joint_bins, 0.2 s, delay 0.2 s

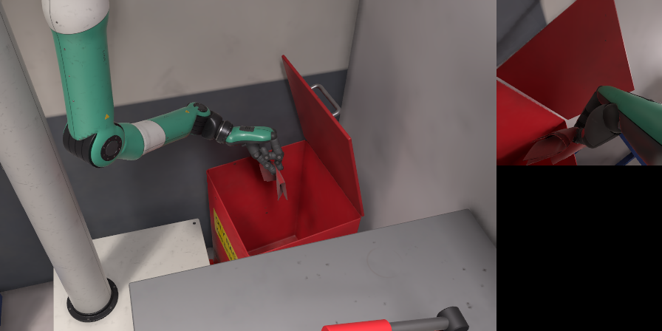R joints -41 -16 83 -77 -65 88, 468 56 689, 38 -43 -82, 85 -19 50, 0, tips 20 45 155, 26 65 155, 9 56 80. Camera 140 -901 1765, 17 66 -73, 97 -25 0

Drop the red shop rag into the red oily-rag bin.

128 126 135 131 127 122 70 128 117 128 126 142 127 128 128 131
